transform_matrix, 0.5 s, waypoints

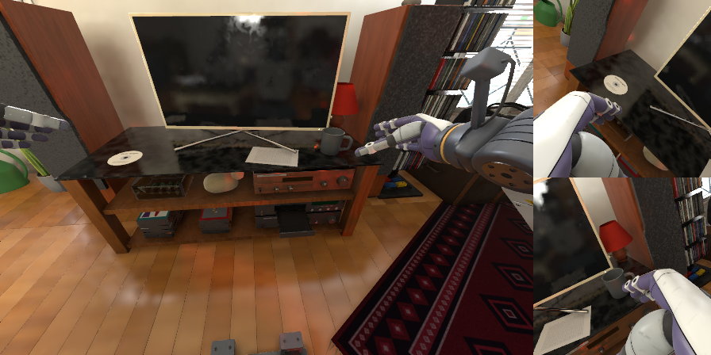R 512 -239 642, 62 59 -51, 73 -67 12, 96, tips 15 -12 123, 21 106 124, 4 106 125, -13 107 122, -28 104 102. L 450 344 703, 66 -55 -51, -56 -82 16, 96, tips 15 12 123, 21 -106 124, 4 -106 125, -13 -107 122, -28 -104 102. Base. Head -2 35. Camera 138 -2 806, 82 -2 -57, -3 -100 0
right matrix: 0.267 0.734 0.625 0.512 0.447 -0.669 0.594 -0.239 0.853 0.121 -0.507 0.642; gripper: 0.096; thumb: 0.015 -0.012 0.123; index: 0.021 0.106 0.124; middle: 0.004 0.106 0.125; ring: -0.013 0.107 0.122; little: -0.028 0.104 0.102
left matrix: 0.500 -0.557 0.663 0.450 -0.177 -0.815 -0.551 0.344 0.848 0.158 -0.506 0.703; gripper: 0.096; thumb: 0.015 0.012 0.123; index: 0.021 -0.106 0.124; middle: 0.004 -0.106 0.125; ring: -0.013 -0.107 0.122; little: -0.028 -0.104 0.102
base: 0.000 0.000 0.000
head: -0.027 0.609

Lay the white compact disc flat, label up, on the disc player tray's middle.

right matrix: 0.268 0.734 0.624 0.512 0.448 -0.668 0.594 -0.239 0.853 0.120 -0.507 0.641
base: 0.107 0.007 -0.099
